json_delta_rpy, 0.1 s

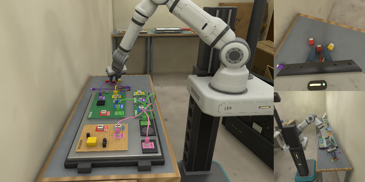R -303 -540 27, -57 -24 -79, -40 92 1, 28. Base. Camera 873 -448 468, -91 4 -41, 5 100 -1

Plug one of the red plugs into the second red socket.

{"arm": {"position": {"x": 0.2, "y": -0.5, "z": -1.6}}}
